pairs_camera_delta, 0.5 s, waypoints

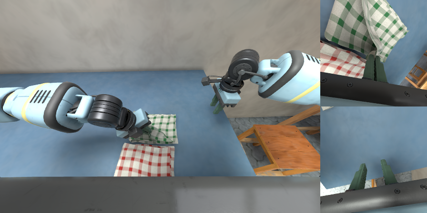R 246 5 481, -1 62 78, 1 -78 62, 34. L -52 101 445, 42 42 80, 83 -53 -16, 2. Base. Head 0 52. Camera 1306, 0 -62 -78

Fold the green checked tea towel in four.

R: position x=+0 y=+0 z=+0 rotation rx=-0.1 ry=+0.1 rz=+0.2 | L: position x=+21 y=-30 z=-4 rotation rx=-6.7 ry=-16.3 rz=-3.1 grip=-2 | base forward=+0 left=+0 turn_left=+0.0 | head pan=-0.1 tilt=-0.1
